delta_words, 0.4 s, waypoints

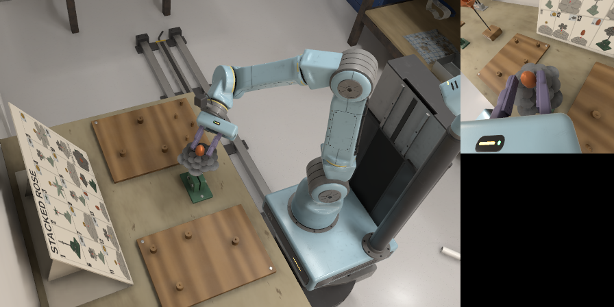R 29 1008 794, -39 37 -85, -91 0 41, 32. Camera 1166, 9 79 61, 99 -11 0

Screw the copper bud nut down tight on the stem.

R right 2 up 26 near 2 tipaway 4 ccw 14 tipright 1
